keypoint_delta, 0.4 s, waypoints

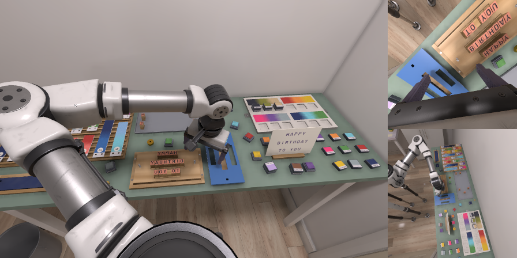R 31 500 345, -10 99 3, -91 -10 41, 110. Base. Head -13 48. Camera 571, 0 74 67, 100 0 0

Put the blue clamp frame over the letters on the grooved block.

R578506528498506552477493427 B500500500
